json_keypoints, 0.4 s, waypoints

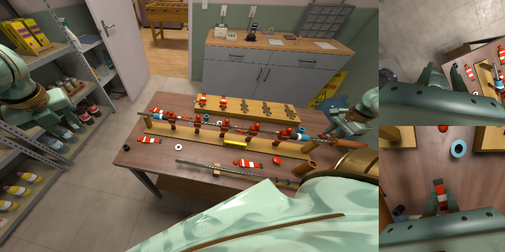R 186 -752 43, 1 0 -100, 93 -37 1, 22. L 500 218 213, 19 6 -98, 32 -95 0, 42. Base. Head -23 50. Camera 126 -30 519, 59 -25 -77, -39 -92 0
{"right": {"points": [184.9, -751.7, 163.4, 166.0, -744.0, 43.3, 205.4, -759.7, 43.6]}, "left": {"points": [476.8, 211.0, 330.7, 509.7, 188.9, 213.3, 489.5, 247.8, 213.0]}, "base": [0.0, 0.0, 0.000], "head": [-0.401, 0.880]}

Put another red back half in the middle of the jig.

{"right": {"points": [220.1, -729.0, 195.4, 207.5, -719.2, 75.3, 234.2, -740.1, 75.5]}, "left": {"points": [477.0, 211.1, 330.7, 510.0, 188.8, 213.2, 489.6, 248.2, 213.0]}}
